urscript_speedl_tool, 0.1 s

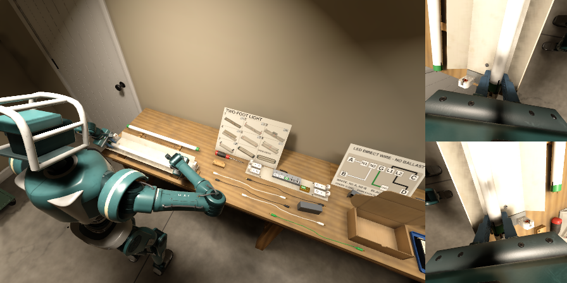R -156 983 612, 6 95 30, 36 -30 88, 25. L -649 982 815, 18 95 25, -36 30 -88, 25. Base. Camera 1050, 1 76 65, 100 -1 0

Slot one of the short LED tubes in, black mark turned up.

speedl(in_tool([-0.001, 0.003, 0.007, 0.56, 0.02, 0.04]), a=5) # right
rq_move(255) # right
speedl(in_tool([-0.007, -0.002, 0.009, -0.57, -0.03, -0.12]), a=5) # left
rq_move(255) # left
set_base([0.000, 0.000, 0.00])
